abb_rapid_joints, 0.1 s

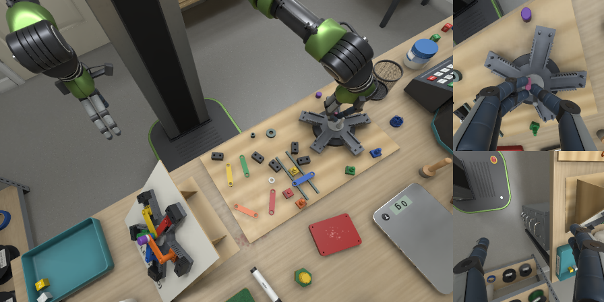R joints 0 -43 129 0 -109 0, 191 -221 164, 29 0 -96, 96 0 29, 126, tips 0 -75 146, 12 74 147, -12 74 147. L joints 10 2 80 -32 -62 -120, 478 341 74, -7 -4 -100, 49 87 -7, 0, tips 0 10 145, 12 -9 147, -12 -5 145. Torso joints 769. Base. Camera 685 -86 697, -40 15 -90, 50 86 -8
T_ROB_R: MoveAbsJ [0.3,-42.7,128.7,0.0,-108.9,-0.3], vmax, fine, tool0;
T_ROB_R: g_MoveTo 126.1;
T_ROB_R: Set_thumb [0.0,-74.9,145.6];
T_ROB_R: Set_index [11.5,73.7,146.7];
T_ROB_R: Set_middle [-11.5,73.7,146.7];
T_ROB_L: MoveAbsJ [10.2,1.9,80.0,-32.0,-62.3,-120.5], vmax, fine, tool0;
T_ROB_L: g_MoveTo 0.0;
T_ROB_L: Set_thumb [0.0,9.8,145.0];
T_ROB_L: Set_index [11.5,-9.0,147.2];
T_ROB_L: Set_middle [-11.5,-5.4,145.2];
Set_torso [768.8];
Set_base [0.0,0.0,0.0];

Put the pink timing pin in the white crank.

T_ROB_R: Set_index [11.5,73.6,146.8];
T_ROB_R: Set_middle [-11.5,73.6,146.8];
T_ROB_L: MoveAbsJ [10.2,2.2,79.0,-32.2,-61.7,-120.1], vmax, fine, tool0;
T_ROB_L: Set_thumb [0.0,6.5,144.3];
T_ROB_L: Set_index [11.5,-3.7,145.2];
T_ROB_L: Set_middle [-11.5,-4.8,145.1];
Set_base [-0.1,0.2,0.0];
